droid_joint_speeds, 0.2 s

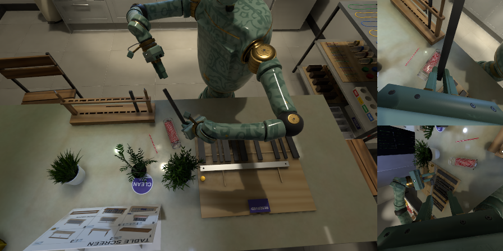R joints 94 24 -67 100 127 -84 -85, 455 47 377, -5 67 -74, 6 -73 -68, 36. L joints 89 71 -90 108 140 -66 -42, 457 239 221, 6 -69 -72, -99 -13 3, 15. Torso joints 306. Base. Camera 702 600 1013, -28 -39 -88, -83 55 2

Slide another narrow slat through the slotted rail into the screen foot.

[0.00, -0.01, 0.00, 0.00, -0.01, 0.00, 0.00, 0.67, -0.28, -0.03, 0.01, 0.20, -0.14, 0.41, -0.32, 1.00, 0.000, 0.000, 0.000, 0.00]
